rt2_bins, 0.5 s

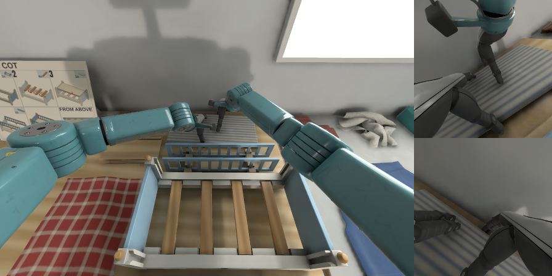R 721 -58 801, -3 21 -98, 100 -5 -4, 96, tips 24 -30 115, 20 89 125, 4 88 125. L 621 16 800, -2 -20 -98, -100 4 1, 96, tips 20 -1 126, 26 -140 101, 4 -153 102. Base. Head 0 49. Camera 171 0 1298, 66 0 -75, 0 -100 0

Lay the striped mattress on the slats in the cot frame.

0 128 128 137 128 128 128 25 128 128 128 130 126 129 129 127 129 128 128 137 128 128 128 0 128 128 128 128 128 128 128 128 128 128 128 128 128 128
